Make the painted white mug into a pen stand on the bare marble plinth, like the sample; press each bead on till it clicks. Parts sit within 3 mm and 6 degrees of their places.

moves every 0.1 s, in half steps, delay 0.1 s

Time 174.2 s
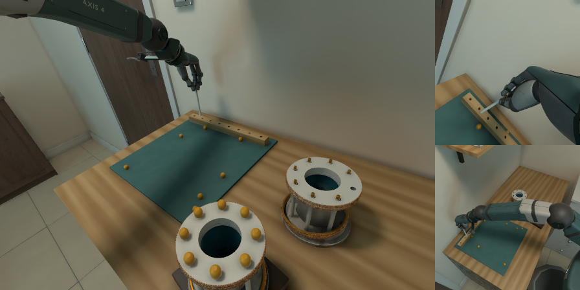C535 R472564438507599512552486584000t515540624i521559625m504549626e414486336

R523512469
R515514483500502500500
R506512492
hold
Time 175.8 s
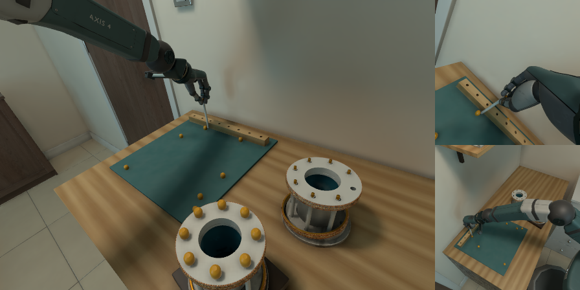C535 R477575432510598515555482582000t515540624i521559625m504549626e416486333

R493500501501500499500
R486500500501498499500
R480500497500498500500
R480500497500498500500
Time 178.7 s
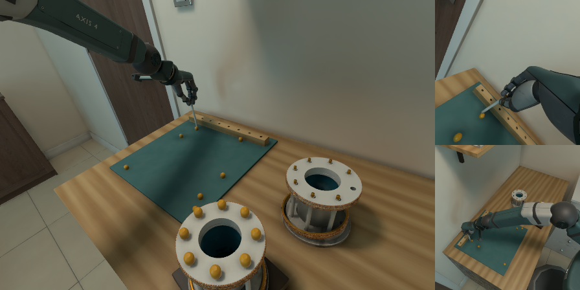C535 R466575434509598516550481585000t515540624i521559625m504549626e412483334

R502500484
R500500486
R500500492
hold
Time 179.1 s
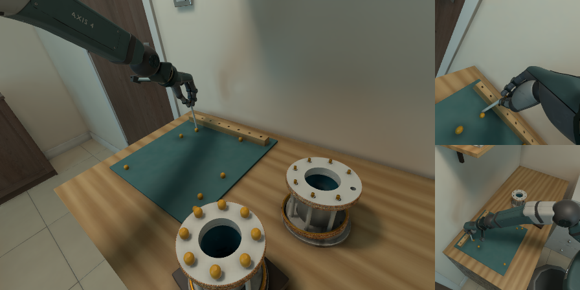C535 R466575431509598516550481584000t515540624i521559625m504549626e412481333

hold
hold
R501478499t500501500
R504458496
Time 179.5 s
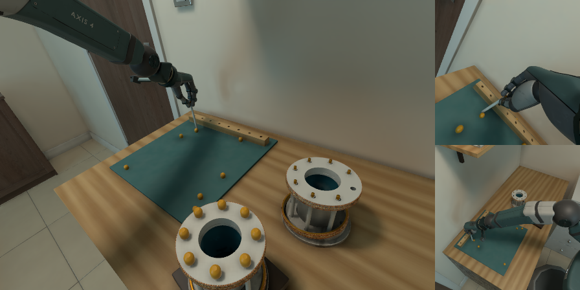C535 R466575431509598516550481584000t515540624i521559625m504549626e412481332

R524450485500504500500
R547454472500510500500
R570464458501514501500
R585474447500516500500
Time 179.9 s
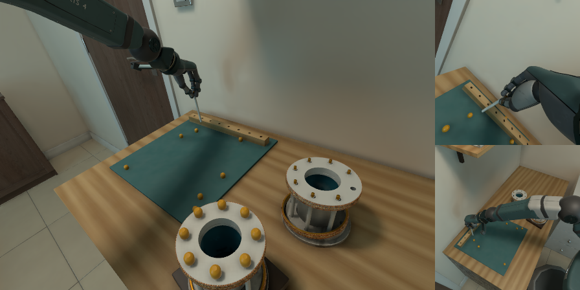C535 R473565426510598516554481582000t515540624i521559625m504549626e412477328

R592482443500518500500
R595490443500518500500
R593496444500518500500
R588502447500516500500
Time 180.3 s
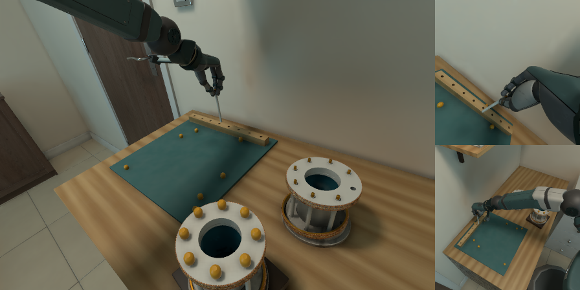C535 R492562414511598515565481574000t515540624i521559625m504549626e418476323

R573512455500514500500
R558520465500510500500
R536524477500506500500
R519524488
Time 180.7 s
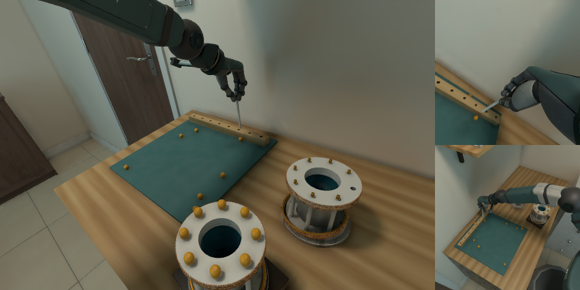C535 R506565406512598514571482568000t515540624i521559625m504549626e424479321

R506516494
hold
R501500499500500500500
hold
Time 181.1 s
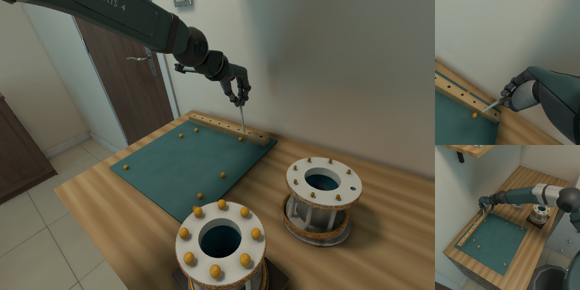C535 R507567405513598514572481567000t515540624i521559625m504549626e426480321

hold
hold
R500510500497500503500
R503520500497502506500
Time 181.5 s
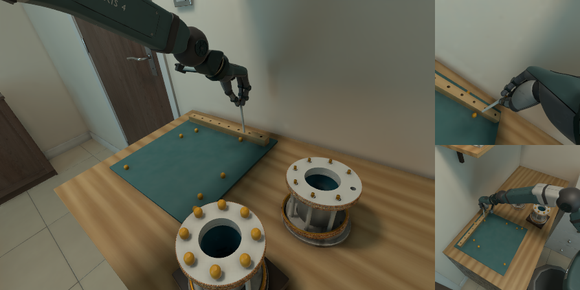C535 R507567405512598513572482567000t515540624i521559625m504549626e426481321

R506526503497502506500
R504526504496500504500
R501524501497500503500
R501520501
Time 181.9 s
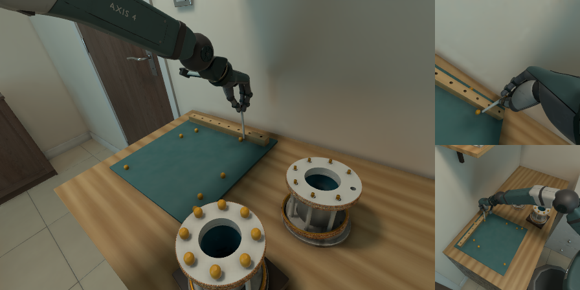C535 R508574405508599510573487567000t515540624i521559625m504549626e428485323

R501512501
hold
R493500504
R486500505500498500500
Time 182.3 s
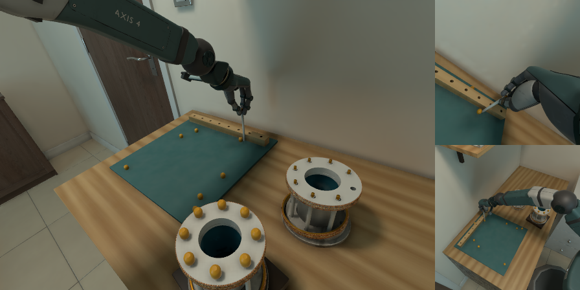C535 R507575406508599511573487567000t515540624i521559625m504549626e428486324

R483500505
R480500505500496500500
R480498505
R480498505500498500500
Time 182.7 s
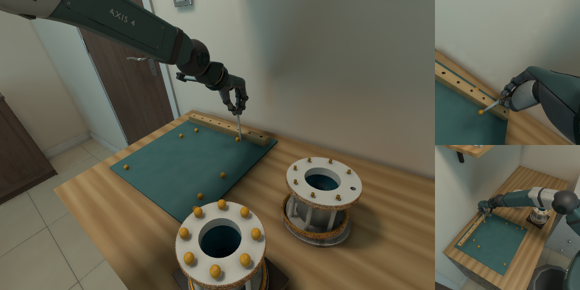C535 R504575407508599511571487569000t515540624i521559625m504549626e427485324

R481498507500498500500
R481500507500496500500
R482502504
R484500504500498500500
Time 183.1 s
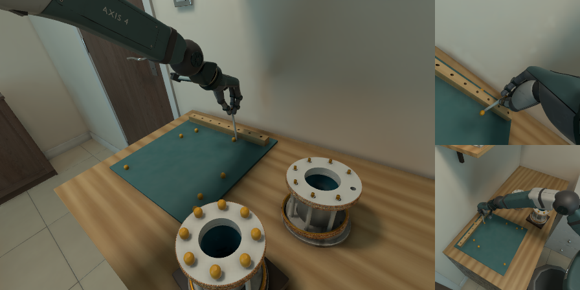C535 R500575408508599511570487570000t515540624i521559625m504549626e425483324

R489500503
hold
hold
hold
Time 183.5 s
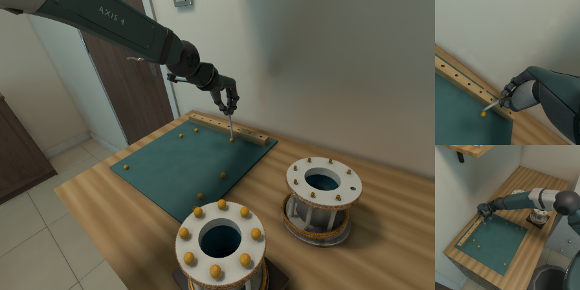C535 R498575408508599511570487571000t515540624i521559625m504549626e424482324

hold
R500486500
R501474501
R500482506500498500500
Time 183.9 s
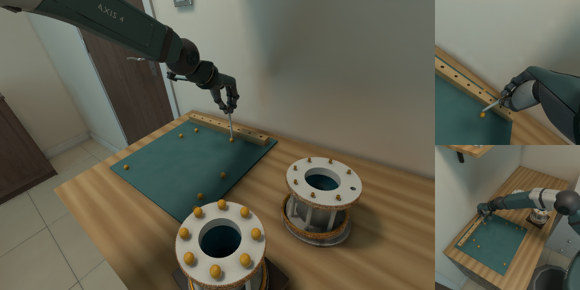C535 R498573408508599511570487571000t515540624i521559625m504549626e424482324

R500498508
R501514507
R501520501
R501514499
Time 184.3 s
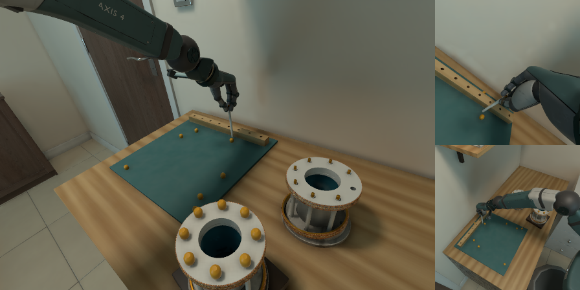C535 R498574410508599511569487571000t515540624i521559625m504549626e424482324

R500506497
R499500493500500500500
R499500487
R498500486500502500500t500502500
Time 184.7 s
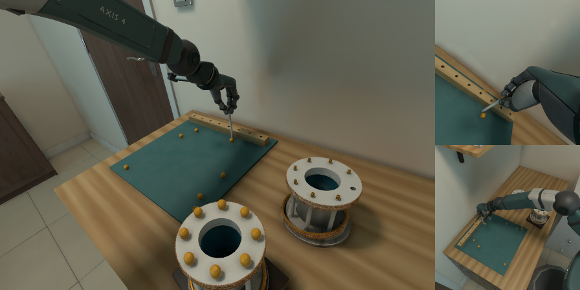C535 R498575408508599511569487571000t515540624i521559625m504549626e424482324

R496500484
R496498484
R498500486
R500500492i500498499m500499499
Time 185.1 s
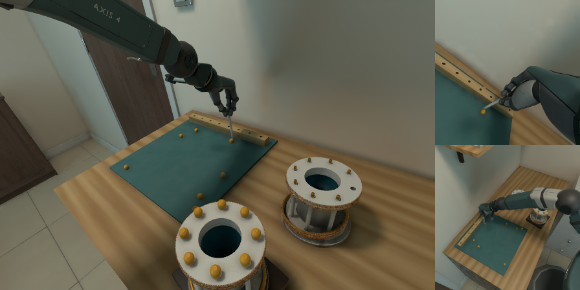C535 R497575405508599511570486570000t515541624i521559625m504549626e424480323

hold
Ri500499500
hold
hold
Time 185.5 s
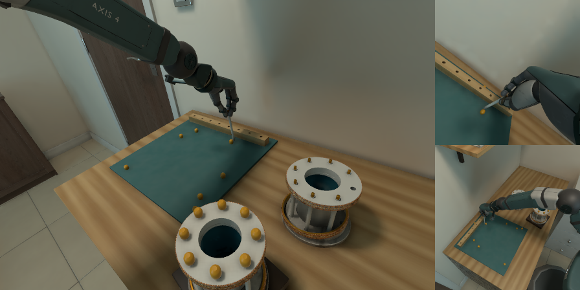C535 R497575405508599511570487570000t515541624i521559625m504548625e424480322

R500482500
R501466504
R504460524499498501500
R507468548497496503500
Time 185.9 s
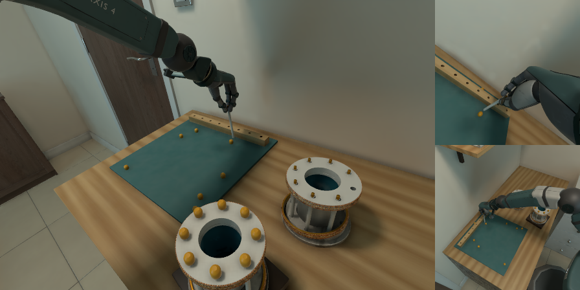C535 R498570406508599511570487570000t515541624i521559626m504548625e423479322

R512476571497494503500
R516480584497494503500
R515490580496494504500
R511500567497496503500
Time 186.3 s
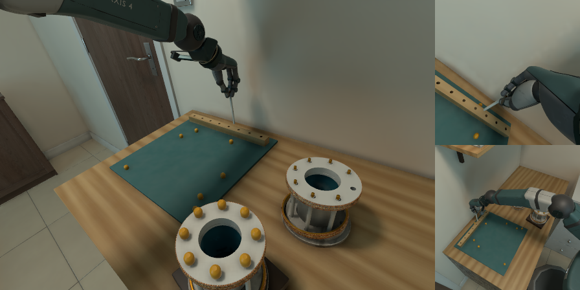C535 R501565423504600507567492574000t515541624i521559626m504548625e426492331

R507506545
R502510526500498500500
R500508511
hold
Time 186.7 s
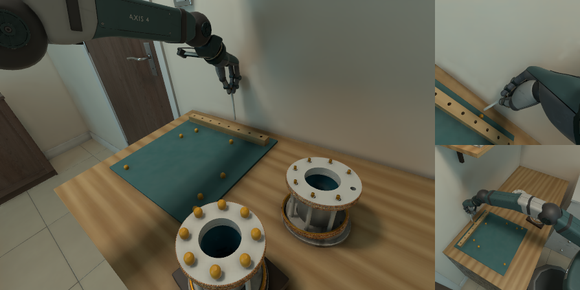C535 R502567429503600506565493575000t515541624i521559626m504548625e428502335

hold
hold
R501508501498502504500
R503518500496504507500
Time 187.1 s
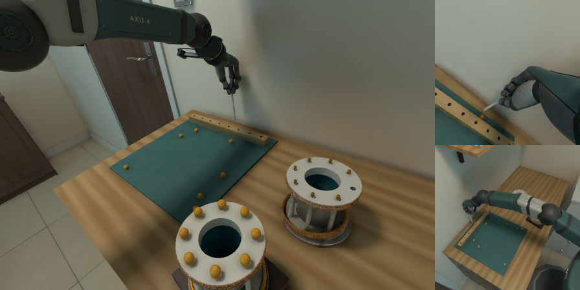C535 R502568429502600506566494575000t515541624i521559626m504548625e428504335

R503526500496504507500
R501526499497504506500
R500524500
R500520500
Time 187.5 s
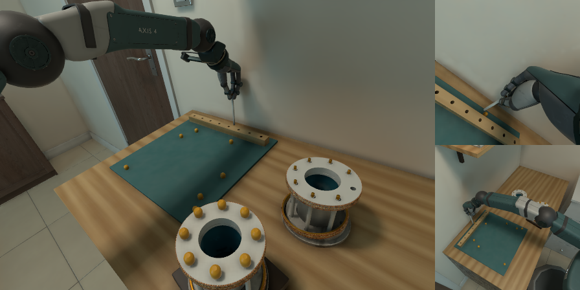C535 R502573429498600504568498573000t515541624i521559626m504548625e429509336

R500512500
hold
R506500494
R512500489500502500500
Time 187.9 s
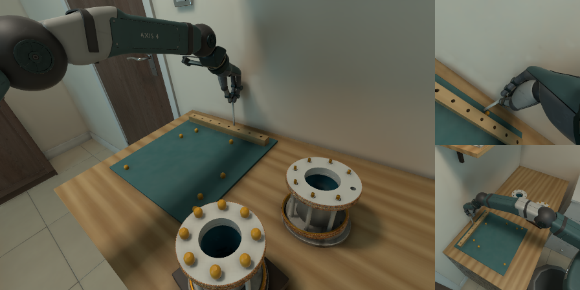C535 R502575429498600504568498573000t515541624i521559626m504548625e430510337

R515500486500504500500
R515500486
R516500485500502500500
R516498485500504500500
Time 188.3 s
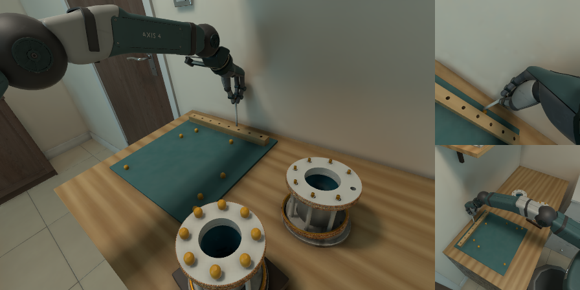C535 R505575426499600504569498572000t515541624i521559626m504548625e431509335

R515498486
R515498486500502500500
R515500486500502500500
R515500486500504500500
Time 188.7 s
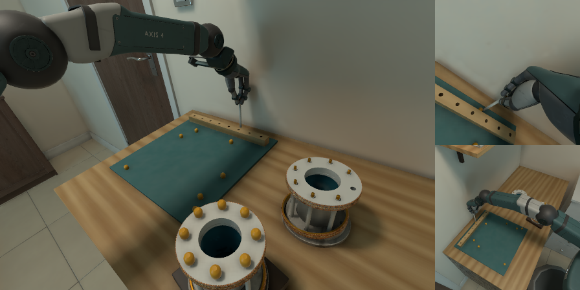C535 R508575423499600504571498570000t515541624i521559626m504548625e432509334

R516500485
R516500485500502500500
R515500486500502500500
R515500486500504500500
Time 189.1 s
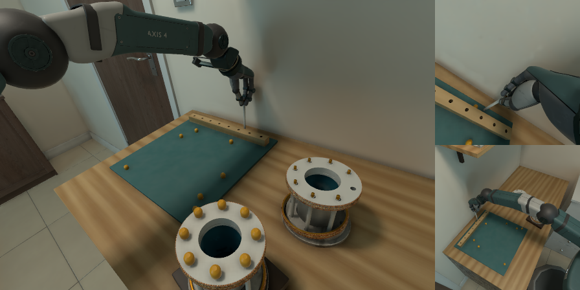C535 R511575420499600504572498569000t515541624i521559626m504548625e433508333

R513500485
R513500485500502500500
R515500486500504500500
R515500486
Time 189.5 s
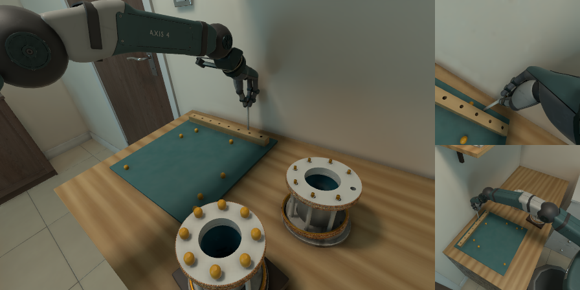C535 R515575417499600504574498567000t515541624i521559626m504548625e435508331

R515500486500502500500
R515498486500502500500
R515500486500504500500
R516500485
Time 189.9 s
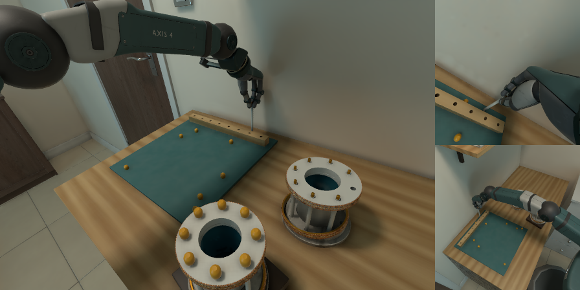C535 R517575414499600504575498566000t515541624i521559626m504548625e436508330

R516500485500502500500
R515500486500502500500
R513500488500502500500
R513500488500502500500
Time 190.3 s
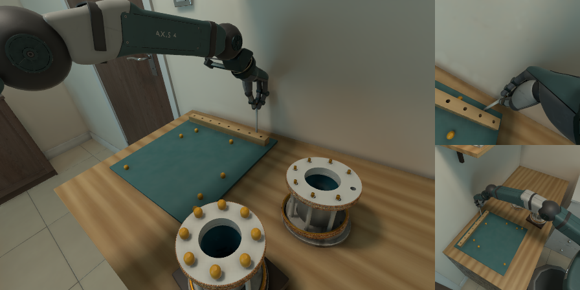C535 R521575411499600504577498564000t515541624i521559626m504548625e437508329

R509500492500502500500
hold
hold
R494482503499498499500
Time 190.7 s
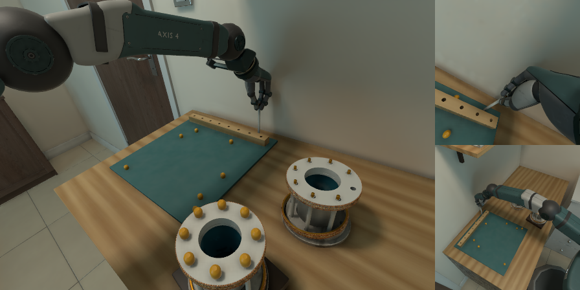C535 R522575410499600504577498563000t515541624i521559626m504548625e438508328

R487468507499494499500
R474474519500492497500
R460488533501492499500
R445496547500490500500
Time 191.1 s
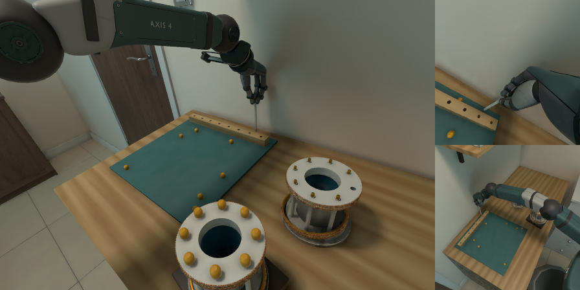C535 R516570414500600504574497567000t515541624i521559626m504548625e435504329

R436498552500488500500
R438500551500488500500
R447502542500490500500
R462506530500494500500
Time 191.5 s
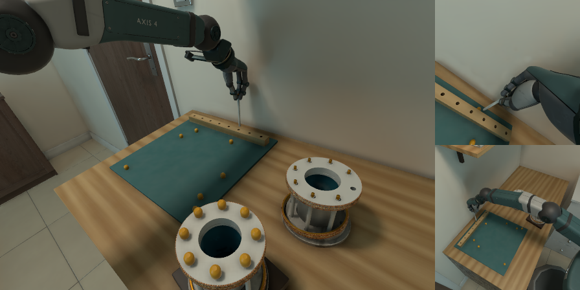C535 R505570424500600504569497572000t515541624i521559626m504548625e431503333

R477512519500496500500
R488520508
R494524503
R497516500
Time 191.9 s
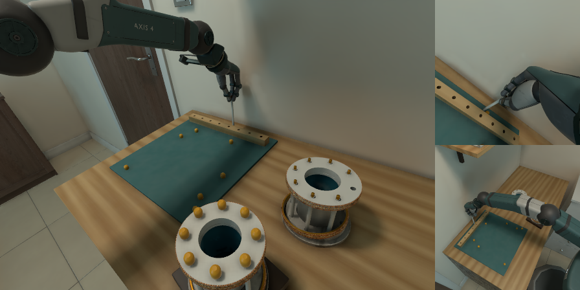C535 R501574427500600504567497574000t515541624i521559626m504548625e429504335

R500506500
R506500494
R512500492500502500500
R516500488
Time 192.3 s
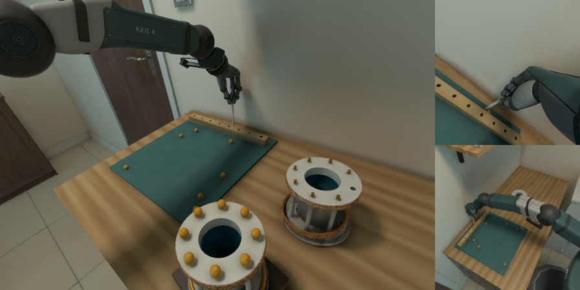C535 R502575426500600504567497574000t515541624i521559626m504548625e429504335

R517500483500504500500
R519500482500504500500
R522500482500504500500
R522500482500504500500
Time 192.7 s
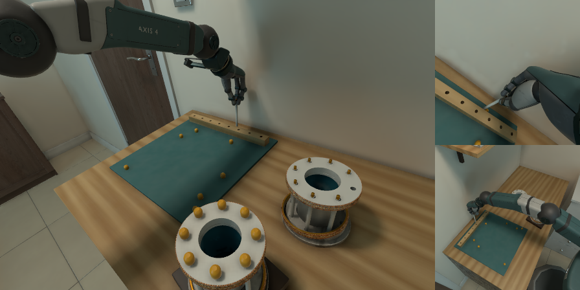C535 R505575423500600504569497572000t515541624i521559626m504548625e430504334

R522500482500504500500
R522500482500504500500
R522500482500504500500
R522500482500504500500
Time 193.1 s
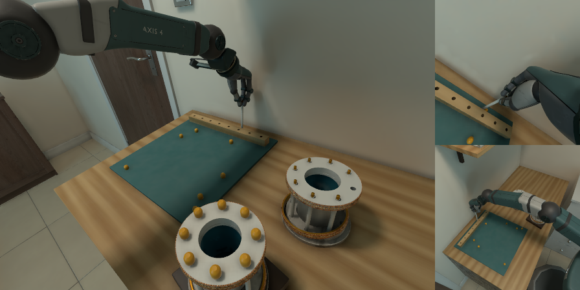C535 R510575419500600504571497570000t515541624i521559626m504548625e432505332

R522498482500504500500
R522500482500504500500
R522500482500504500500
R522500482500504500500
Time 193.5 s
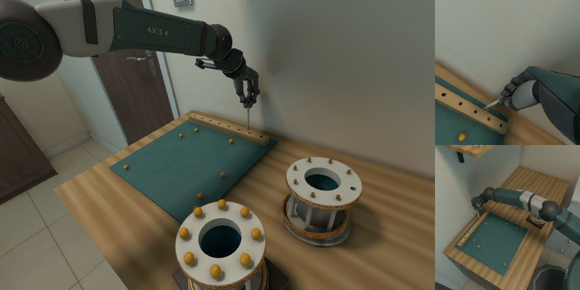C535 R514575416500600504573497568000t515541624i521559626m504548625e434505331

R520498481500504500500
R520500481500504500500
R522500482500504500500
R522500482500504500500
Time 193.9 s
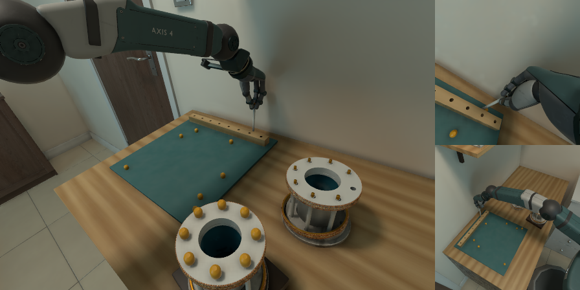C535 R519575412500600504575497566000t515541624i521559626m504548625e436505329

R522500482500504500500
R522498482
R522500482500504500500
R522500482500504500500
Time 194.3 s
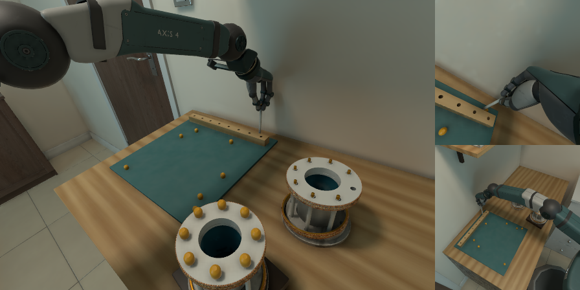C535 R523575408500600504577497564000t515541624i521559626m504548625e438507328

R520500484500504500500
R520500484
R517500483500502500500
R510500490500502500500
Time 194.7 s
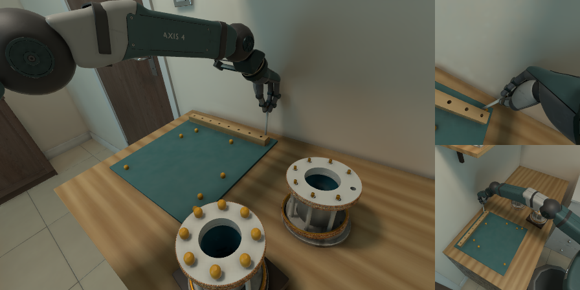C535 R528575404500600503579498562000t515541624i521559626m504548625e440509326

hold
hold
hold
R503498497499498499500
R504498496
